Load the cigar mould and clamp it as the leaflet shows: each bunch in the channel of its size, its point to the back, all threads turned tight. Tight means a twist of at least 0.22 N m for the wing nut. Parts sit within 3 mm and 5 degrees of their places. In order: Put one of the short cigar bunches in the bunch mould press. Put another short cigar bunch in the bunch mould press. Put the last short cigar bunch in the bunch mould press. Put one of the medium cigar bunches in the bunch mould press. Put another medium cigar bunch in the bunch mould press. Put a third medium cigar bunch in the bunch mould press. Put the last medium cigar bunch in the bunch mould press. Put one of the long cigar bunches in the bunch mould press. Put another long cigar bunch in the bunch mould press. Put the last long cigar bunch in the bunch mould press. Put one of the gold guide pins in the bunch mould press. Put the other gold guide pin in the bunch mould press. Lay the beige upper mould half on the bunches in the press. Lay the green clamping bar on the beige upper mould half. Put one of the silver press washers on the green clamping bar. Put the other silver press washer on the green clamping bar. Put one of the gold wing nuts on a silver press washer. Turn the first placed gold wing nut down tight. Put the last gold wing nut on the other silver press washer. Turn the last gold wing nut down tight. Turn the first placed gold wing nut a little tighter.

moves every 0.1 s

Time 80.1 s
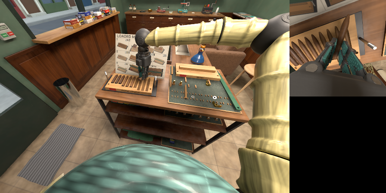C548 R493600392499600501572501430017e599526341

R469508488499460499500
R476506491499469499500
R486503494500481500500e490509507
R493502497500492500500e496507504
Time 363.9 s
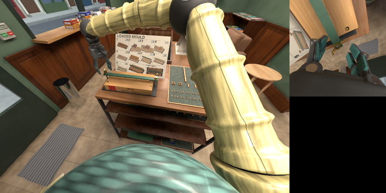C548 R425592400501600500428501430068e528511342

R501499500500445500500e509516511
R500500501499445500500
R499500500499446500500
R500501500500448500500
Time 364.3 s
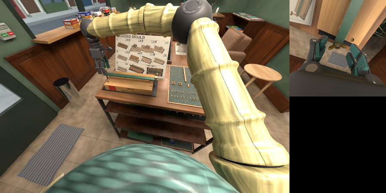C548 R425592400500600500504500400068e532519347

R501500500500448500500
R500500500500448500500
R500500500500448500460e504513506
R500500500500448500460
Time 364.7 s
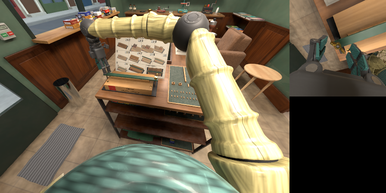C548 R425592400500600500567500426068e534526351

R500500500500449500460
R500500500500449500460
R500501501500449499469
R500501501500466499500
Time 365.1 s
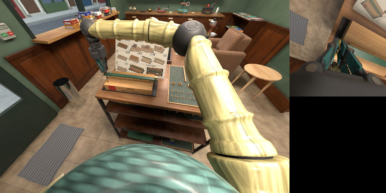C548 R425592400500600500600500496010e535533353

R500500500500487500500
hold
hold
hold
hold
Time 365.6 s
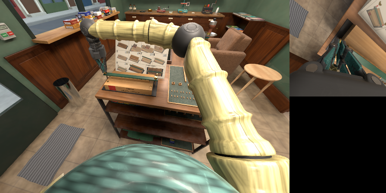C548 R425592400501600500599499517004e536533354

R500500500500522500500
R500500500500545500500
R500500500500552500500e497484494
R500500500500552500500
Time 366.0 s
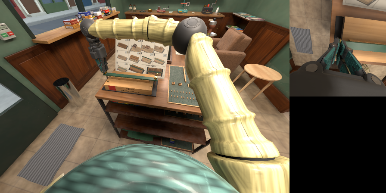C548 R425592400500600500590500456004e535530352

R500500500500552500500
R500500499500552500500
R500500499500552500500
R499500499500552500500e493482491
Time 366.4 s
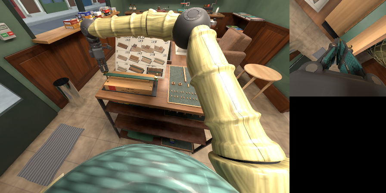C548 R425592400500600500540500408004e533523349

R499500499500552500500
R499500499501553499500
R499500499500554500500
R499500499500554500500e490481488
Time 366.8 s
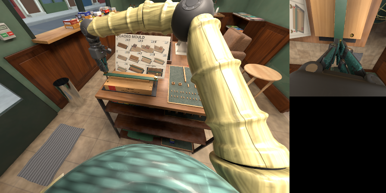C548 R425592400500600500452500412004e530516345

R499500499500555499500
R499500498501555499540
R499500498500554499540
R500500499500554500540e485481485
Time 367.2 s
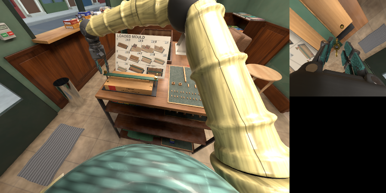C548 R425593400501600500406500467035e525508340

R500499501501525500534
R500499500500481500500
R501500501499454500500
R502501501500446500500
